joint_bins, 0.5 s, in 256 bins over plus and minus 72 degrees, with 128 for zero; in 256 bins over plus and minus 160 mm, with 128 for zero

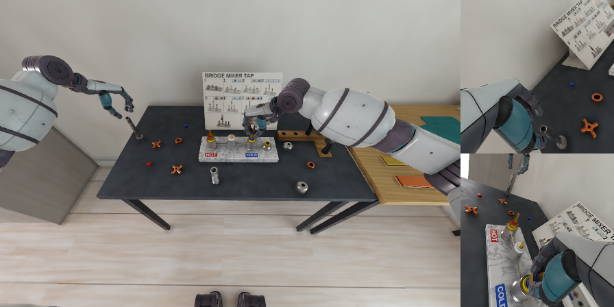R joints 88 47 -70 108 66 -58 10, 720 -95 916, 0 0 -100, 67 74 0, 19, tips 22 38 153, 34 74 154, 9 79 155. L joints 65 59 -24 88 71 -71 -10, 785 502 975, 0 0 -100, -93 36 0, 34, tips 21 -31 153, 34 -85 155, 9 -85 154. Torso joints 457. Base. Head 1 52. Camera 203 1 1408, 62 1 -78, 2 -100 0

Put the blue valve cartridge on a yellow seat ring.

127 128 128 127 127 129 128 8 128 128 128 128 128 128 128 128 128 128 128 128 128 128 128 128 73 128 128 128 128 128 128 128 128 128 128 128 128 128 128 128
